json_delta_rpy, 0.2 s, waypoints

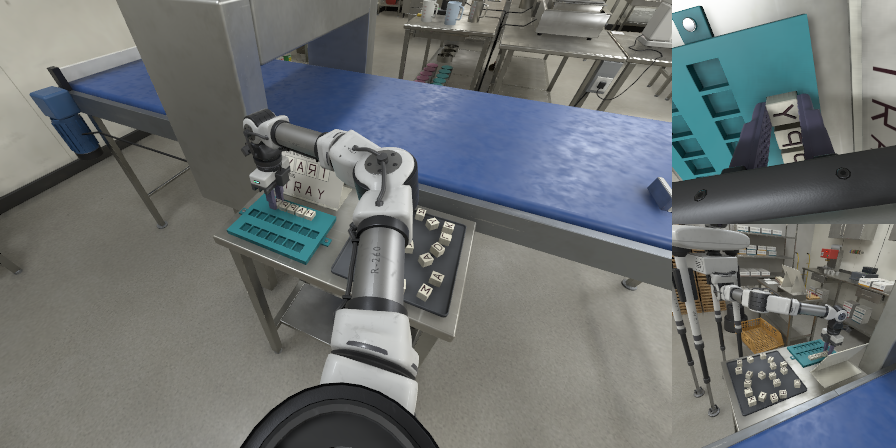R 849 190 30, 0 0 -100, 92 -40 0, 25. Base. Head 2 46. Camera 250 2 559, 70 2 -72, 3 -100 0

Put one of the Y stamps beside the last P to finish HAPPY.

{"arm": {"position": {"x": 0.0, "y": 0.0, "z": -1.0}, "grip": 0.36}, "base": {"forward": -0.1, "left": -0.2, "turn_left": 0.0}}
